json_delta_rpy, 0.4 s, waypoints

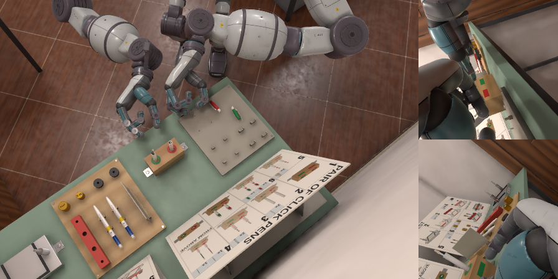R 797 -12 853, 74 67 -5, 67 -74 0, 17, tips 21 32 154, 23 84 155, 9 54 93. L 722 109 849, 77 56 -31, -59 81 -1, 6, tips 24 -39 133, 27 -77 135, 8 -54 93. Base. Camera 1156 226 1838, -34 -5 -94, -17 99 0

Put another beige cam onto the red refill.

{"right": {"position": {"x": 0.0, "y": 0.2, "z": -0.1}, "thumb": {"thumb_x": 0.2, "thumb_y": 0.0, "thumb_z": 0.0}, "index": {"index_x": -0.5, "index_y": 0.3, "index_z": 0.2}, "middle": {"middle_x": 0.0, "middle_y": 0.6, "middle_z": -0.1}}, "left": {"position": {"x": 3.1, "y": 1.9, "z": -1.2}, "rotation": {"roll": -18.7, "pitch": 24.2, "yaw": -7.7}, "thumb": {"thumb_x": 0.0, "thumb_y": 0.8, "thumb_z": 0.0}, "index": {"index_x": 0.0, "index_y": 0.1, "index_z": -0.1}, "middle": {"middle_x": -0.3, "middle_y": -0.5, "middle_z": -0.1}}, "base": {"forward": -0.1, "left": 0.1, "turn_left": 0.0}}
